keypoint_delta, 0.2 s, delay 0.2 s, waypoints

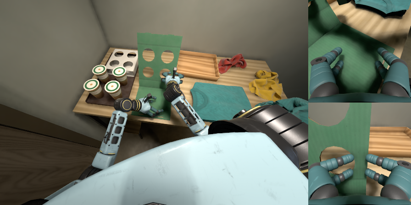R 119 493 490, 14 36 92, 99 0 -15, 21, tips 19 -18 109, 19 19 109, -19 19 109, -19 -22 109. L 12 558 296, 70 64 32, 41 0 -91, 79, tips 19 48 131, 19 -48 131, -19 -49 131, -19 47 131. Base. Camera 1388, 0 87 50, 100 0 0

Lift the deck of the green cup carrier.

R506484555507580448477580452t500501499i500498499m500498499r500502499 L500510500502501498496501505t500500500i500500500m500499500r500498501 B500500500
